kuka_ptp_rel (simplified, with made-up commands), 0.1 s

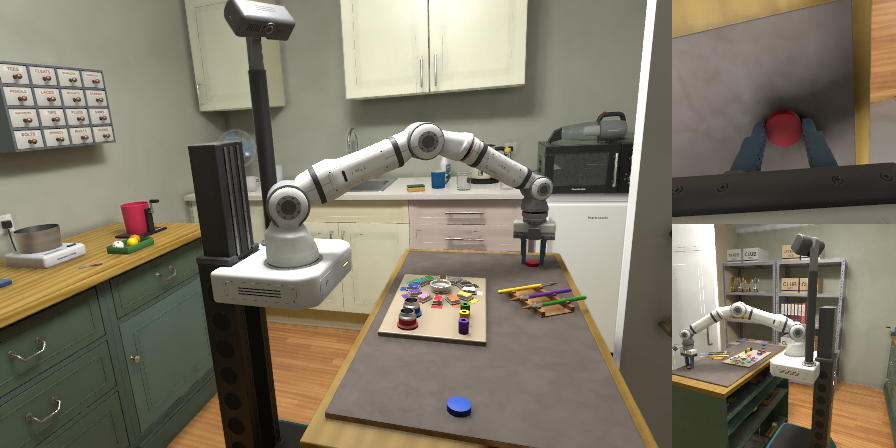R joints -28 65 56 0 59 -58, 692 333 27, 0 0 -100, 100 -8 0, 37. Torso joints 560. Base. Camera 586 -1019 486, -35 91 -24, 94 34 -7

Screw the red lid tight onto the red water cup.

PTP_REL {A1 0.00, A2 -0.31, A3 0.01, A4 0.00, A5 0.29, A6 0.00}
GRIP(29.1)
